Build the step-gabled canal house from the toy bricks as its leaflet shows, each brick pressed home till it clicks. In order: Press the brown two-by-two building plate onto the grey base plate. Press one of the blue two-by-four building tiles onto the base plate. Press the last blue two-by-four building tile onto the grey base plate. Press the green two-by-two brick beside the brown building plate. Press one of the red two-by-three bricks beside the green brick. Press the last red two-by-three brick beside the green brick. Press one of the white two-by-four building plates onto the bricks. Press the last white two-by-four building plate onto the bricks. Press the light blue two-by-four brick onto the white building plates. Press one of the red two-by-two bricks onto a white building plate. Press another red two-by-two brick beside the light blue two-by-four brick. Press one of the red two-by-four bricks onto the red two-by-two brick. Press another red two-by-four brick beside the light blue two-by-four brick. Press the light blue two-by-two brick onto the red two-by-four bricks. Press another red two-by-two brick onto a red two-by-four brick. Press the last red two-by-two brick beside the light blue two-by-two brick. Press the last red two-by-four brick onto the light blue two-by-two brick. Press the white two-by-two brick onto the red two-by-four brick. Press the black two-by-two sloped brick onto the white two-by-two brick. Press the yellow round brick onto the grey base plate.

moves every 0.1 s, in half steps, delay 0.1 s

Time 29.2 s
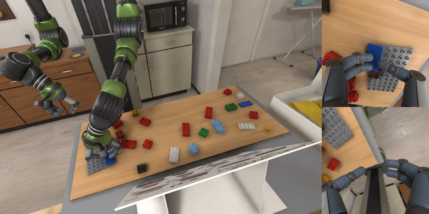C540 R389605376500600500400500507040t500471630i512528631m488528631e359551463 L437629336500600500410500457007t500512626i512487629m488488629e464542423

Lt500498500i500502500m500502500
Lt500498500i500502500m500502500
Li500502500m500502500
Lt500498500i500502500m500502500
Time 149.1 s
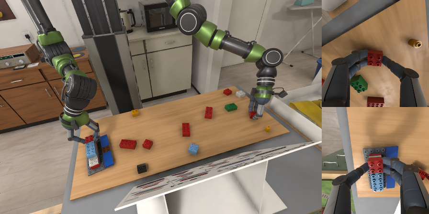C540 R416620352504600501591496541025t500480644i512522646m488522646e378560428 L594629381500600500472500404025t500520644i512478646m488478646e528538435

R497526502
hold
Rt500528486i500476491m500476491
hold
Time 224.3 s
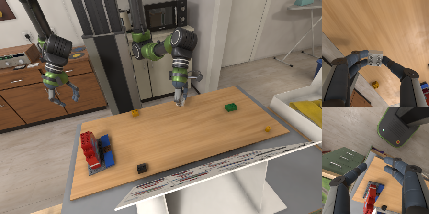C540 R385601394500600500568500574037t500472646i512527646m488527646e345572470 L506603381503600502460503408025t500520644i512478646m488478646e470575466

L375484443500540503500
L375484443501540502500
L375486443500538500500
L376486440500536500500
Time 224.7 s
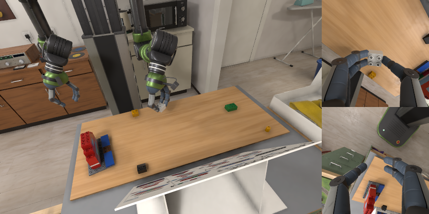C540 R385601394500600500568500574037t500472646i512527646m488527646e345572470 L484600371503600502439504421025t500520644i512478646m488478646e472575460

L374486442500536503500
L374486442500534503500
L374488442501532502500
L374488442501530502500
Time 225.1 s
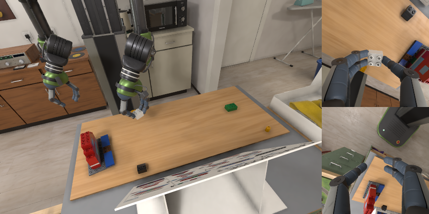C540 R385601394500600500568500574037t500472646i512527646m488527646e345572470 L463598361503600502424504436025t500520644i512478646m488478646e471574449

L374490442501528502500
L374490444500526503500
L377492445498524501500
L385494449498522501500
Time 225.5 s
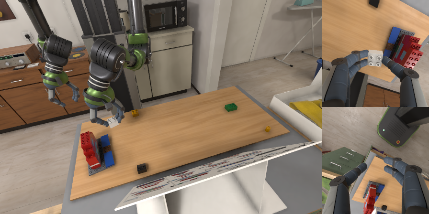C540 R385601394500600500568500574037t500472646i512527646m488527646e345572471 L441597350504600502414504450025t500520644i512478646m488478646e465570436

L397498455500518500500
L422504466500514500500
L448508477
L474508489500504503500
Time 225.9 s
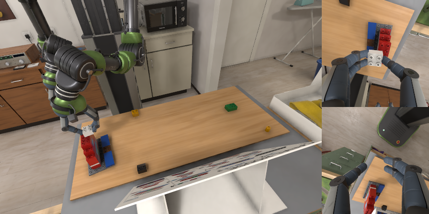C540 R385601394500600500568500574037t500472646i512527646m488527646e345572471 L424597342505600502409505459025t500520644i512478646m488478646e459566427

hold
L498500501
hold
hold
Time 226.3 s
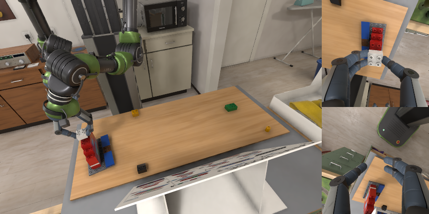C540 R385601394500600500568500574037t500472646i512527646m488527646e345572471 L421598341504600502408504460025t500520644i512478646m488478646e459566426

hold
hold
L502498503
L505500504
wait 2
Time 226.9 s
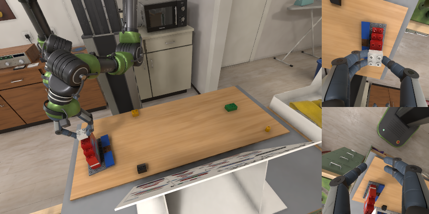C540 R385601394500600500568500574037t500472646i512527646m488527646e345572471 L422598341503600502408504460025t500520644i512478646m488478646e459566427

hold
hold
L500510503502500499500
L497522502
L497520500
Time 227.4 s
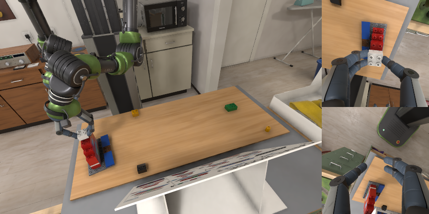C540 R385601394500600500568500574037t500472646i512527646m488527646e345572471 L422599341504600503408504460025t500520644i512478646m488478646e459566427

L498508497
L502500499t500474489i500525490m500524490
L506498501
L504498505
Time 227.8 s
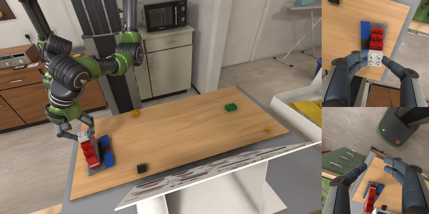C540 R385601394500600500568500574037t500472646i512527646m488527646e345572471 L421601341504600503408505460025t500520644i512478646m488478646e459566426

L499500506
L498508504
L500516503
L500522503
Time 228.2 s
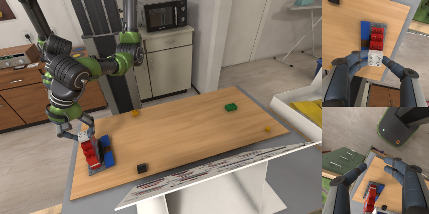C540 R385601394500600500568500574037t500472646i512527646m488527646e345572471 L422601341504600503408505460025t500521644i512478646m488478645e459566427

L500526503
L500522503
L500522503503500500500t500473487i500523492m500523492
hold
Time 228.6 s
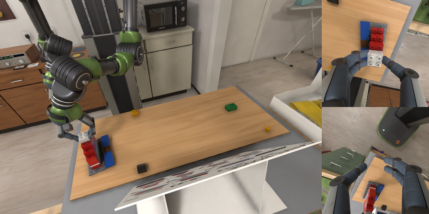C540 R385601394500600500568500574037t500472646i512527646m488527646e345572471 L422602341504600502408504460025t500520643i512478646m488478645e459566427

hold
hold
L501510504t500486495i500513497m500512497
L501500504t500501500i500501500m500501500
L501498504t500502500i500499500m500499500
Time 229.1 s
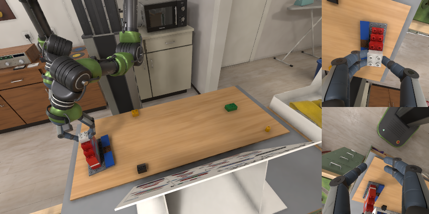C540 R385601394500600500568500574037t500472646i512527646m488527646e345572471 L421602341504600503408505460026t500520643i512477646m488477646e459566426

L501494504t500501500
L502476503500502500500t500501500i500499500m500499500
L504454502500508500500t500502500i500498500m500498500
L515446496500526503500t500503500i500497500m500497500
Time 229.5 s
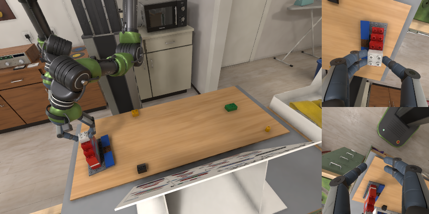C540 R385601394500600500568500574037t500472646i512527646m488527646e345572470 L422601341504600504408505460030t500523644i512476646m488476646e459566426

L527454493500548503500t500503500i500497500
L539470489492568503500t500504501i500497500m500498500
L545482487484582505500t500504501m500498500
L547494490471586504500
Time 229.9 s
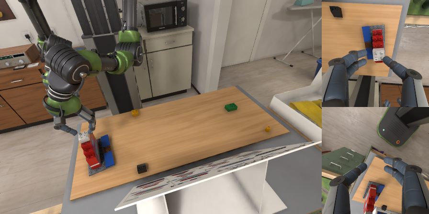C540 R385601394500600500568500574037t500472646i512527646m488527646e345572471 L425593340503600501401504483036t500526644i512473646m488473646e460564422

L546498491458584504500t500502501
L544504492449578498500t500502501
L542508493444576495500m500499501
L541512492442574486500
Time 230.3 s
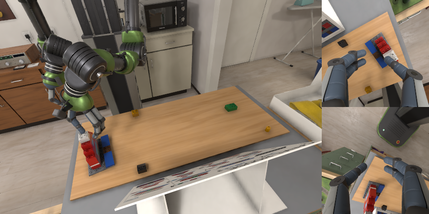C540 R385601394500600500568500574037t500472646i512527646m488527646e345572471 L433592337497598478406504533041t500529645i512471646m488472646e464566424

L541514492442572479500
L543518491445572469500
L544520489450572460500
L546520488459570451500
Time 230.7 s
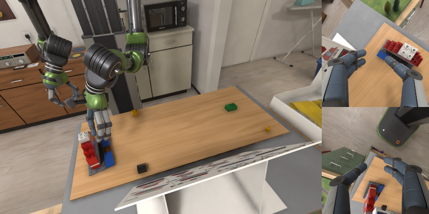C540 R385601394500600500568500574037t500472646i512527646m488527646e345572471 L442595334491583446434536566042t500530645i512471646m488470647e467570435

L545522487468570444500
L546524485479570438500
L545526484485570434500
L547526483493568433500
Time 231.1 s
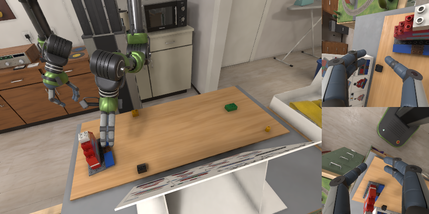C540 R385601394500600500568500574037t500472646i512527646m488527646e345572471 L450599331491575435483564575042t500530645i512471646m488470647e467571436

L545526484500568433500
L545528484512568436500
L545530484525570439500
L544530482537570445500
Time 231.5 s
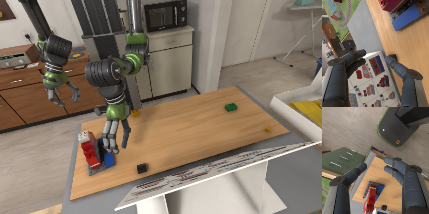C540 R385601394500600500568500574037t500472646i512527646m488527646e345572471 L458605328495579439539558571042t500530645i512471646m488470647e466569432

L542530483544568452500
L540530483553568461500
L538532484559566469500
L534534485560564477500
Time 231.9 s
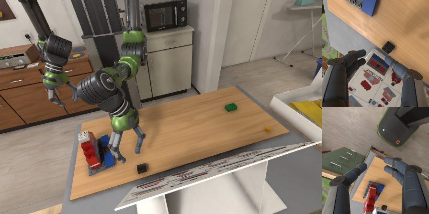C540 R385601394500600500568500574037t500472646i512527646m488527646e345572471 L465610325498592460575528560042t500530645i512471646m488471647e464565422

L529536486558558487500
L523538490544546492500
L518536494528534497500
L510526500512520499500
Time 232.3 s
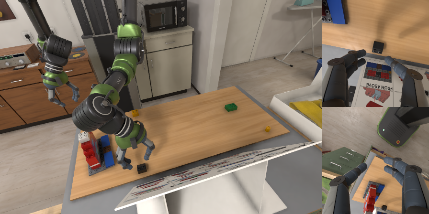C540 R385601394500600500568500574037t500472646i512527646m488527646e345572471 L471618323500600497595501531042t500530645i512471646m488471647e464553404

hold
L502502503
hold
hold
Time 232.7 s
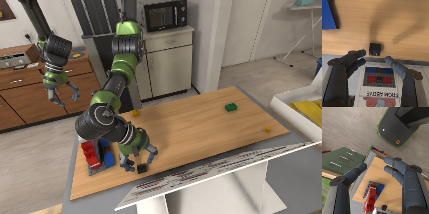C540 R385601394500600500568500574037t500472646i512527646m488527646e345572471 L472620323500600500597500525042t500530645i512471646m488471647e464553404

L496520505500502500500
L494538509
L494548509
L498542507t500496500i500504500m500505499
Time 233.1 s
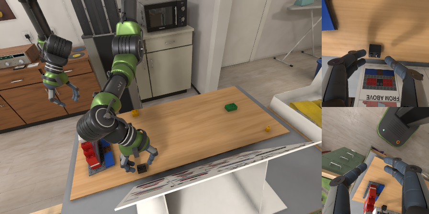C540 R385601394500600500568500574037t500472646i512527646m488527646e345572471 L471623323500600500597500525042t500530645i512471646m488471647e464553404

L498528504t500489500i500511500m500512499
Lt500492498i500505499m500506498
Lt500498500i500502500m500502500
Lt500494498i500504499m500504499
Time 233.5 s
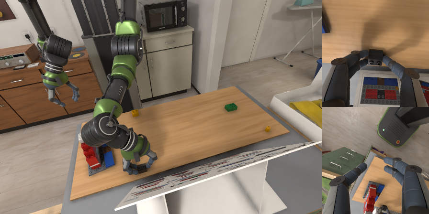C540 R385601394500600500568500574037t500472646i512527646m488527646e345572471 L471629324500600500597500525029t500523645i512477646m488477646e463552403

L501498502t500483494i500514496m500514496
Lt500472487i500522492m500522492
Lt500471486i500524491m500524491
hold
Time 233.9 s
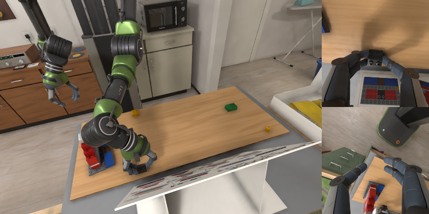C540 R385601394500600500568500574037t500472646i512527646m488527646e345572471 L471629324500600500597500525026t500521644i512478646m488478646e463552403

hold
Lt500473488
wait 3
L500496503
L500480503500502500500
L495460504500506500500
L483436508500514500500
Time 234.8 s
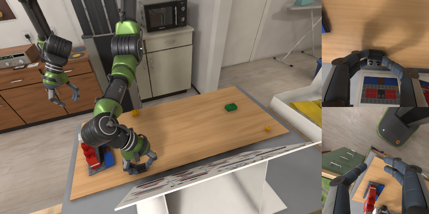C540 R385601394500600500568500574037t500472646i512527646m488527646e345572471 L471627324500600500597500524025t500520644i512478646m488478646e463553404

L468418514500524500500
L446404521500542500500
L426398528501560502500
L406402535503576500500
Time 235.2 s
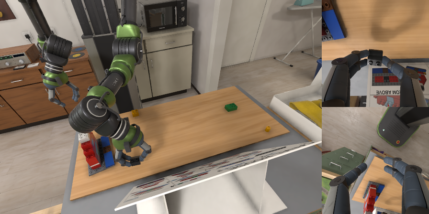C540 R385601394500600500568500574037t500472646i512527646m488527646e345572471 L464613326499600500600501506025t500520644i512478646m488478646e461558412

L397410539503584500500
L393424540501588502500
L393436540501590502500
L393448540501590502500
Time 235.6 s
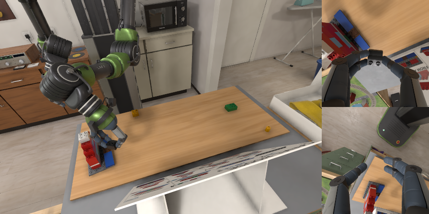C540 R385601394500600500568500574037t500472646i512527646m488527646e345572471 L446598332499600501590501457025t500520644i512478646m488478646e455563420

L394456539502588503500
L403472537502582503500
L414484532501572504500
L438504524500552503500
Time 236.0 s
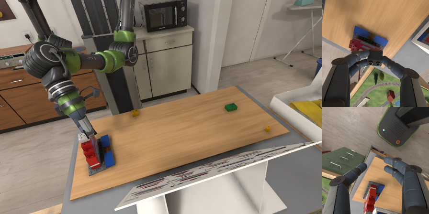C540 R385601394500600500568500574037t500472646i512527646m488527646e345572471 L428591338499600503557503418025t500520644i512478646m488478646e452565426

L462516516500532503500
L483516508
L494510505501506502500
Lt500474488i500524490m500524490
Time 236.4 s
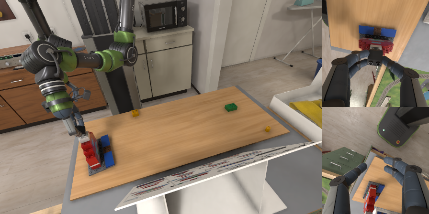C540 R385601394500600500568500574037t500472646i512527646m488527646e345572471 L421593341499600503540503409025t500520644i512478646m488478646e452566428

hold
hold
L502512503498498501500
L504522502497498500500
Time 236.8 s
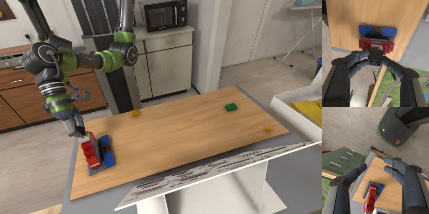C540 R385601394500600500568500574037t500472646i512527646m488527646e345572471 L421594341498600503539504408025t500521644i512478646m488478646e452566428

L503520500
L500508497
L504500499
L507500502
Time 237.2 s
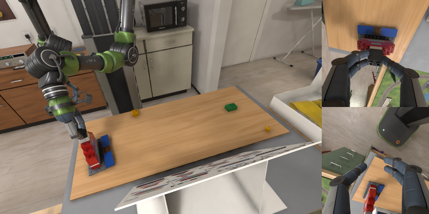C540 R385601394500600500568500574037t500472646i512527646m488527646e345572471 L421596341499600502540503408025t500521644i512478646m488478646e452566429

L505500504
L499502506
L500508503
L501516502
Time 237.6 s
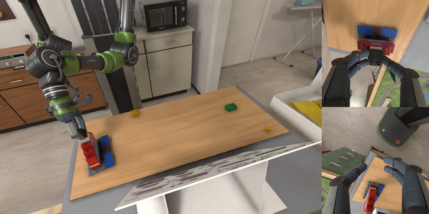C540 R385601394500600500568500574037t500472646i512527646m488527646e345572471 L421597341499600502540503409025t500521644i512479646m488479646e452566429

L502522503
L502526503
L502522503
L502522503t500472487i500522492m500522492
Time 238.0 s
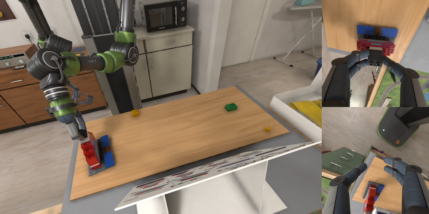C540 R385601394500600500568500574037t500472646i512527646m488527646e345571471 L421598341498600502540502408025t500521644i512479645m488479645e452566429

hold
hold
L502510503t500486495i500512497m500512497
L502500503t500501500i500501500m500501500
L502498503t500502500i500499500m500499500
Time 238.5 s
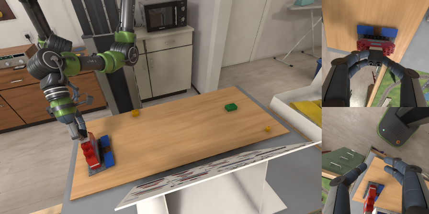C540 R385601394500600500568500574037t500472646i512527646m488527646e345572471 L421598341498600502540503409027t500522644i512478645m488478645e452566429

L502494503t500502500i500498500m500498500
L502476503500498500500
L508454504500492500500t500503502i500499501m500499501
L524440505497476500500t500499500i500502500m500502500
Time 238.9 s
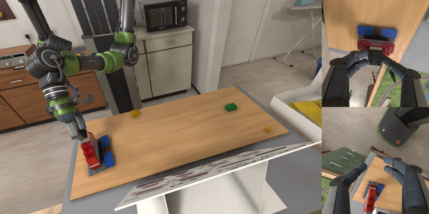C540 R385601394500600500568500574037t500472646i512527646m488527646e345572470 L422594341499600503542503409031t500524644i512476646m488476646e452566428

L543440508496456501500t500495500i500504500m500505500
L564452509491436504500t500493498i500506499m500506499
L578464512483422508500t500498501i500503501m500503501
L585476514476416511500t500501501i500500501m500500501
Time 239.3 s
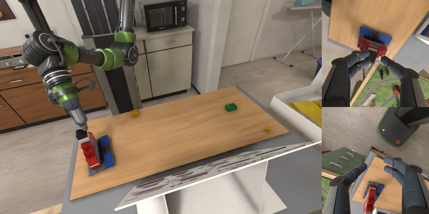C540 R385601394500600500568500574037t500472646i512527646m488527646e345572471 L431585342496600496569500428022t500520644i512480646m488480646e454566428

L584484515469416515500t500501502i500500501m500500501
L584490515464416519500t500499500i500501500m500502500
L581494515461418524500t500501500i500501500m500501500
L581498515459420525500t500500501
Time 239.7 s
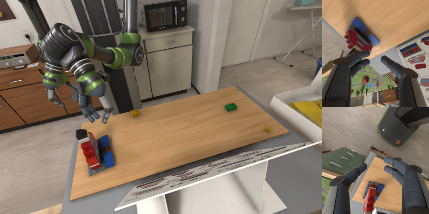C540 R385601394500600500568500574037t500472646i512527646m488527646e345572471 L446583343492596473596500471023t500521645i512480646m488481646e460570435

L558500511470444520500m500499500
hold
L510498503495490504500
Lt500500499
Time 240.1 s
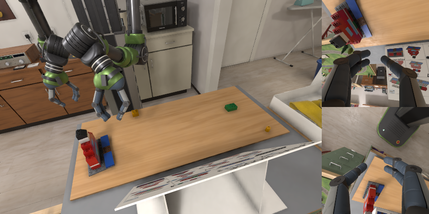C540 R385601394500600500568500574037t500472646i512527646m488527646e345572471 L453583344492591459600506495024t500521646i512480646m488480647e463572441

hold
hold
L511500504495492506500
L528502507488476514500
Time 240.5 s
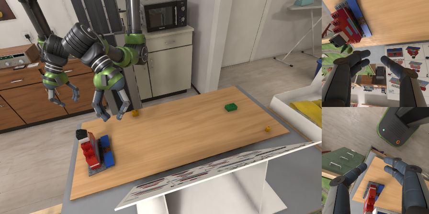C540 R385601394500600500568500574037t500472646i512527646m488527646e345572471 L453583344492590458600507497024t500521645i512480646m488480647e463572441

L547506510480458523500
L562508513472444533500
L575510514468434541500
L582512514469430548500
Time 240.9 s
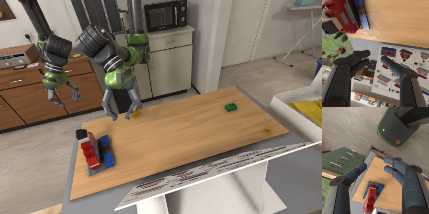C540 R385601394500600500568500574037t500472646i512527646m488527646e345572471 L461584345492583445595523520024t500521645i512480646m488480647e466573446

L587512513471428551500
L588514514473428555500
L591512515476428555500
L592514514480428557500
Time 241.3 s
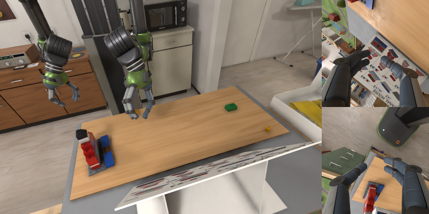C540 R385601394500600500568500574037t500472646i512527646m488527646e345572471 L478587347496568427562559552024t500521645i512480646m488480647e470575457

L592512514484430559500
L592512514488430561500
L594512512492430563500
L594512512495430564500
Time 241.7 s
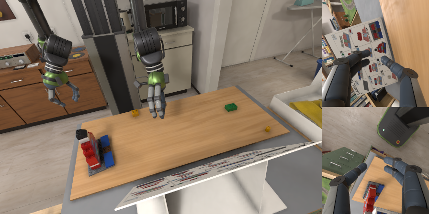C540 R385601394500600500568500574037t500472646i512527646m488527646e345572470 L493589349504562422518577562024t500521645i512480646m488480647e471575459

L593514511497430562500
L593512511498430561500
L593512511501430562500
L591512512501430562500
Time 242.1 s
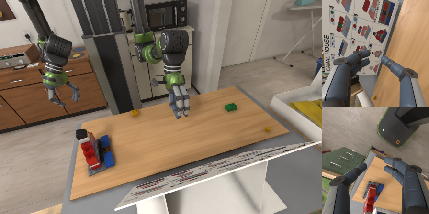C540 R385601394500600500568500574037t500472646i512527646m488527646e345572470 L512591351513565425456572554024t500521645i512480646m488480647e476574454

L590512510503428560500
L588514512507428560500
L589512509509428558500
L586512508513428558500
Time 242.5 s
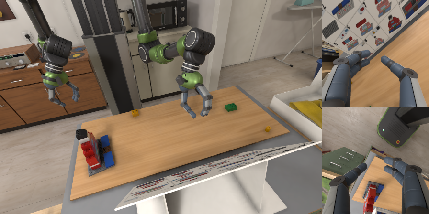C540 R385601394500600500568500574037t500472646i512527646m488527646e345572471 L526594352519572433419550531024t500521645i512480646m488480647e480573451

L584512510517426557500
L582512509521426554500
L580512508524426552500
L579512506527426550500
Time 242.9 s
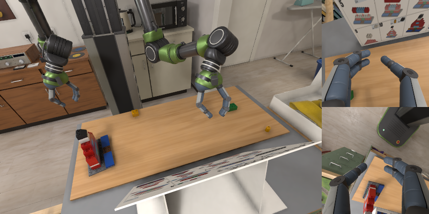C540 R385601394500600500568500574037t500472646i512527646m488527646e345572471 L543597354517586452402513488024t500521645i512480646m488480647e492570442

L579512506529424549500
L578512507529424546500
L580514508528420541500
L582516509527418537500
